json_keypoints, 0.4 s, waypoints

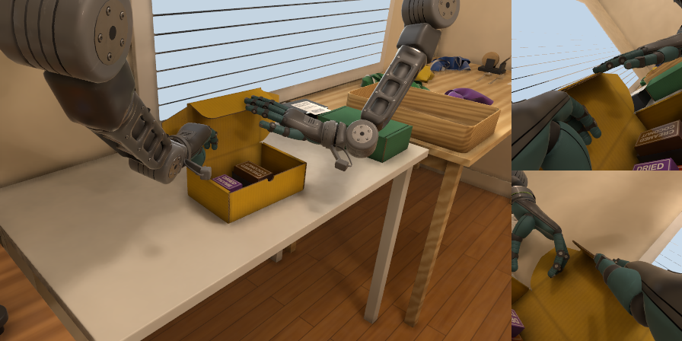R 124 -75 866, 79 20 -59, 49 39 78, 30, tips 55 104 74, 28 145 96, 4 153 103, -18 144 98. L 169 81 856, 26 -56 -79, -34 71 -62, 53, tips 15 -13 124, 21 -80 125, 4 -80 125, -13 -81 122. Base. Camera -450 680 1271, 56 -69 -46, -77 -64 4
{"right": {"points": [30.0, -98.5, 936.4, 112.1, -84.1, 846.6, 136.4, -64.9, 885.6], "thumb": [55.4, 103.9, 74.1], "index": [27.6, 144.6, 95.8], "middle": [4.0, 152.7, 103.0], "ring": [-18.1, 144.1, 98.2]}, "left": {"points": [138.5, 148.2, 950.3, 157.1, 106.5, 833.6, 181.5, 54.9, 878.5], "thumb": [15.0, -12.7, 124.2], "index": [20.9, -80.5, 125.1], "middle": [3.5, -80.2, 125.1], "ring": [-12.7, -81.5, 121.9]}, "base": [0.0, 0.0, 0.000]}

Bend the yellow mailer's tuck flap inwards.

{"right": {"points": [36.4, -99.2, 926.5, 123.7, -85.5, 841.8, 144.8, -66.5, 880.2], "thumb": [55.3, 103.9, 74.1], "index": [26.3, 139.7, 100.9], "middle": [4.0, 153.2, 101.6], "ring": [-17.9, 143.8, 97.9]}, "left": {"points": [138.1, 148.8, 950.5, 156.3, 108.0, 833.0, 181.6, 54.5, 879.5], "thumb": [15.0, -9.8, 124.2], "index": [20.9, -83.4, 125.1], "middle": [3.5, -83.2, 125.1], "ring": [-12.7, -84.3, 122.0]}}
